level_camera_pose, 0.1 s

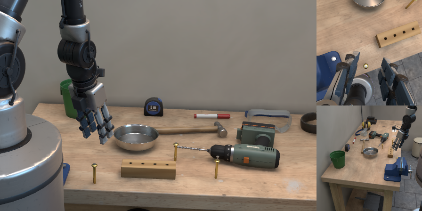R -146 624 1325, 16 95 25, 83 1 -56, 48. Camera 1666, 1 38 93, 100 -4 0
R464656581516595525583501444048

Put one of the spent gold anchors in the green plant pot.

R463660581518595527584500446048
